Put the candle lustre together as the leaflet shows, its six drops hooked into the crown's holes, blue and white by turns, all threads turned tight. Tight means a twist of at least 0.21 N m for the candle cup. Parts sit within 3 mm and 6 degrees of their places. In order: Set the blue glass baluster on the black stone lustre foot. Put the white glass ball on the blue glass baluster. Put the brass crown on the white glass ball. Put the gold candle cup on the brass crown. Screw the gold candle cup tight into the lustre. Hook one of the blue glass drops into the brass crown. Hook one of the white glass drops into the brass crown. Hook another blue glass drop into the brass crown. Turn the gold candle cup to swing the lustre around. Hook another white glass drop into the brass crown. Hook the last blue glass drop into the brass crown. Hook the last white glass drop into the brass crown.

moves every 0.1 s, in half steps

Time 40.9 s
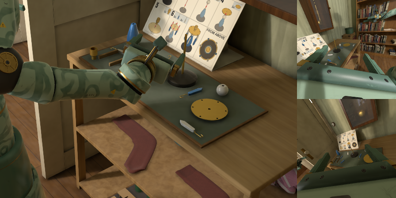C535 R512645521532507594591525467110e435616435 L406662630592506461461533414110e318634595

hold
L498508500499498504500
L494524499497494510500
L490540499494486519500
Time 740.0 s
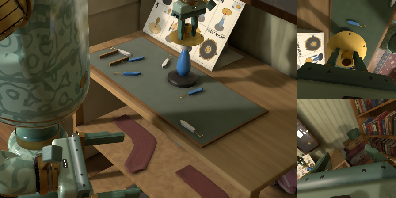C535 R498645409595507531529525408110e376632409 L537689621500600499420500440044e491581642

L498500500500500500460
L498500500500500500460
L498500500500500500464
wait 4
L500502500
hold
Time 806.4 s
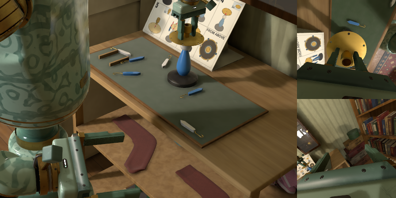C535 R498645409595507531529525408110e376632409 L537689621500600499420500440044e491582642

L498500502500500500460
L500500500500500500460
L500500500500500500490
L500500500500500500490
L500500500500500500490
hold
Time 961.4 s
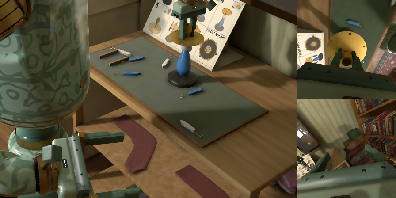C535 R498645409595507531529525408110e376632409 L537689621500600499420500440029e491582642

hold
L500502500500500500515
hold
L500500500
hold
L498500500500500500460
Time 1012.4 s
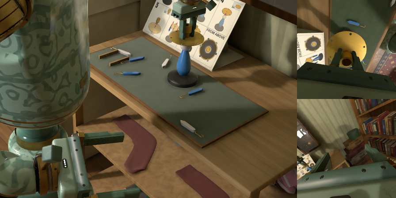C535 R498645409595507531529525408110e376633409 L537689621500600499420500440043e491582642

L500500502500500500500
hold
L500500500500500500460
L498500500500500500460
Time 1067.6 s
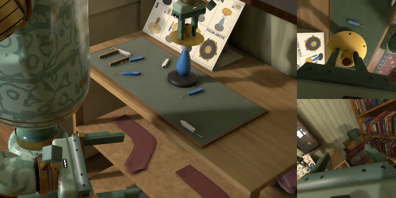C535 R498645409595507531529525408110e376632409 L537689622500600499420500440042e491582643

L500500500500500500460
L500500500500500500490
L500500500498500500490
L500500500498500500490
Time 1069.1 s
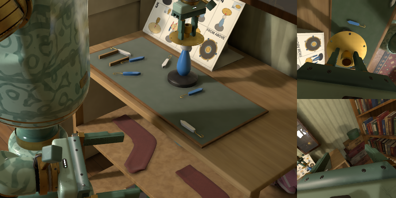C535 R498645409595507531529525408110e376632409 L537689621500600499420500440044e491582643

hold
hold
L500500500500500500460
L500500500500500500460
L500500500500500500471
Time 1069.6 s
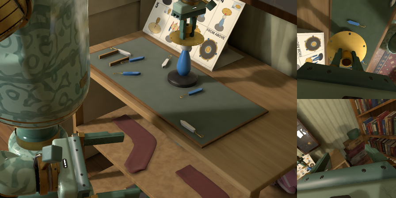C535 R498645409595507531529525408110e376632409 L537689621500600499420500440029e491582642

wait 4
L500502500
hold
hold
L500502500500500500515
hold
hold
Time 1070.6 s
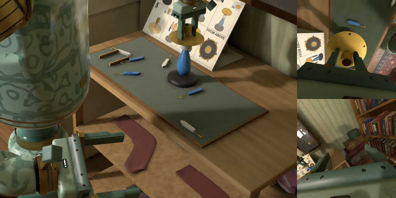C535 R498645409595507531529525408110e376632409 L537689621500600500420500440044e491582642

L498500500
L498500500498500500460
L498500500498500500460
L500500500500500500468
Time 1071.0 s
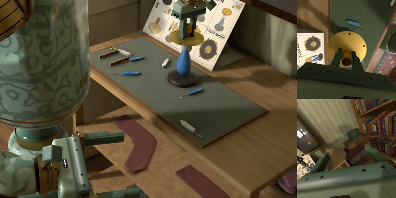C535 R498645409595507531529525408110e376632409 L537689621500600499420499440029e491582643

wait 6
L500502500
hold
hold
L500502500500500500515
hold
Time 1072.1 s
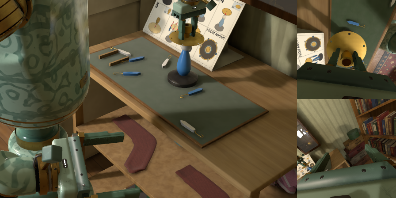C535 R498645409595507531529525408110e376632409 L537689621500600499420499440044e491582643

hold
L498500502
L498500502500500500460
L500500500500500498460
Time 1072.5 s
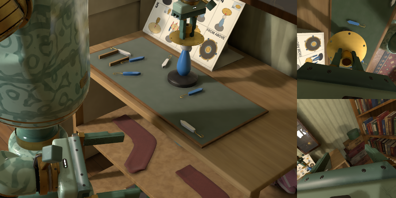C535 R498645409595507531529525408110e376632409 L537689622500600499420500440029e491582643

L500500500500500498471
hold
L500500500500500500500
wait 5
L500502500
hold
hold
L500502500500500500515
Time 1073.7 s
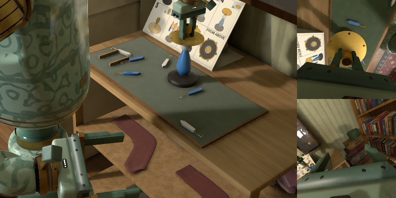C535 R498645409595507531529525408110e376632409 L537689622500600499420500440029e491582643

hold
L500500500
hold
hold
L500500500500500500460
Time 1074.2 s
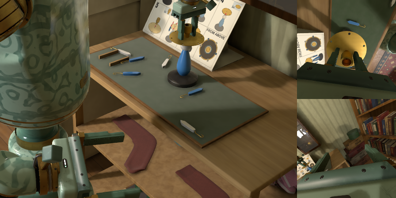C535 R498645409595507531529525408110e376632409 L537689621500600499420500440044e491582643

L500500500500500500460
L500500500500500500470
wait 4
L500502500
hold
hold
L500502500500500500515
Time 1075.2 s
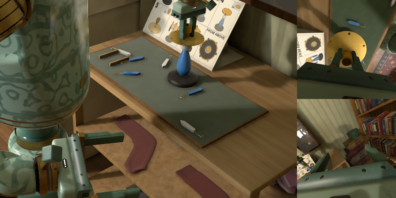C535 R498645409595507531529525408110e376632409 L537689621500600499420500440032e491582643

hold
L498500500
hold
L500500500500500500460
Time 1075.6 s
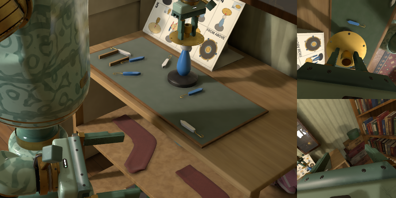C535 R498645409595507531529525408110e376632409 L537689621500600499420500440043e491582643

L500500500500500500460
L500500500500500500471
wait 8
L500502500500500500515
L500500500
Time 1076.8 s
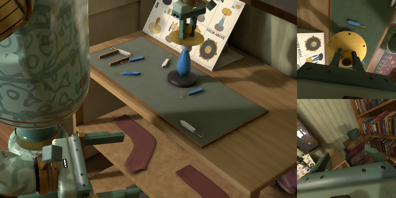C535 R498645409595507531529525408110e376632409 L537689621500600499420500440043e491582642

hold
hold
L498500500500500500460
L498500500500500500460
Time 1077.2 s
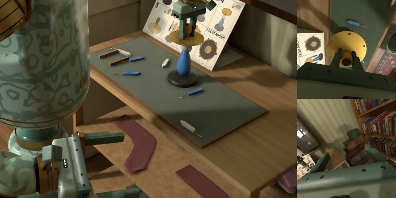C535 R498645409595507531529525408110e376632409 L537689621500600499420500440029e491582642

L500500500500500500471
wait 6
L500502500500500500515
L500500500
hold
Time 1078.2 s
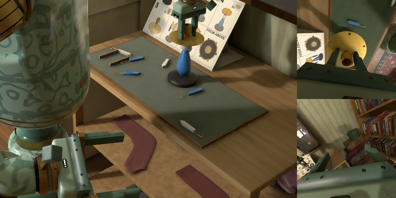C535 R498645409595507531529525408110e376632409 L537689621500600499420500440044e491582642

hold
L498500500498500500460
L498500500498500500460
L500500500500500500461
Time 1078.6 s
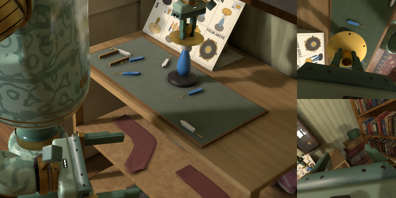C535 R498645409595507531529525408110e376632409 L537689621500600499420499440029e491582643

L500500500
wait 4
L500502500
hold
hold
L500502500500500500515
hold
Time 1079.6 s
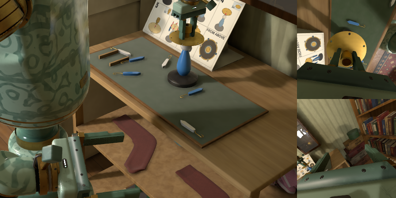C535 R498645409595507531529525408110e376632409 L537689621500600499420499440043e491582642

L498500502
hold
L500500500
hold
L500500500500500500460
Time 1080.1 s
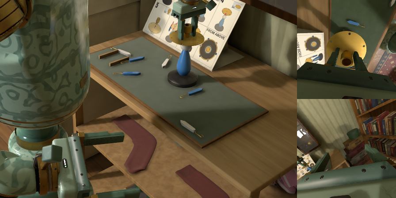C535 R498645409595507531529525408110e376632409 L537689621500600499420499440044e491582642

L500500500500500498460
L500500500500500498460
hold
hold
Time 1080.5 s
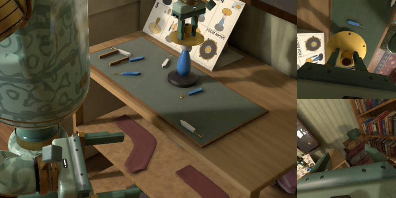C535 R498645409595507531529525408110e376632409 L537689621501600499420500440044e491582643

hold
L500500500500500500471
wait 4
L500502500
hold
hold
hold
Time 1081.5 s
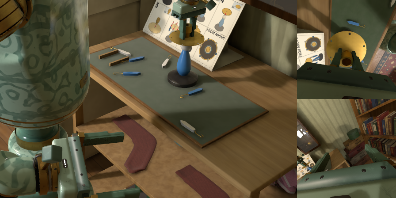C535 R498645409595507531529525408110e376632409 L537689621501600499420500440029e491582643

L500502500500500500515
L500500500
hold
hold
L500500500500500500460
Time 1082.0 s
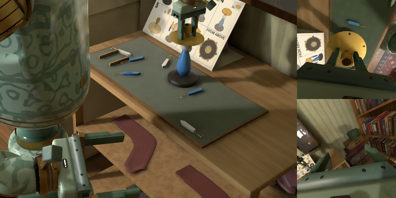C535 R498645409595507531529525408110e376632409 L537689621500600499420500440044e491582643

L500500500500500500460
L500500500500500500461
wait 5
L500502500
hold
hold
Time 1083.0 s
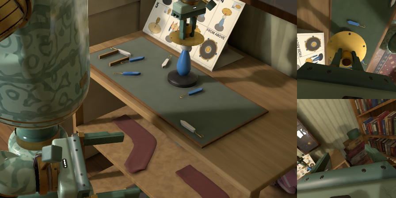C535 R498645409595507531529525408110e376632409 L537689621500600499420500440029e491582643

L500502500500500500515
hold
L498500502
hold
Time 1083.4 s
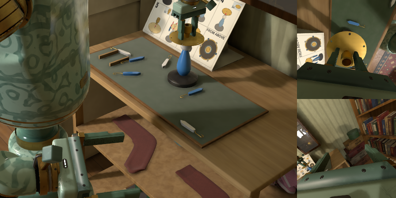C535 R498645409595507531529525408110e376632409 L537689621500600499420500440044e491582643

hold
hold
L500500500500500500460
L500500500500500500460
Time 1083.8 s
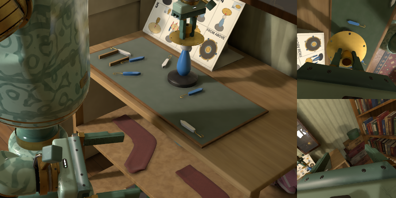C535 R498645409595507531529525408110e376632409 L537689621500600499420500440029e491582643

L500500500500500500470
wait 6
L500502500
hold
hold
L500502500500500500515
hold
hold
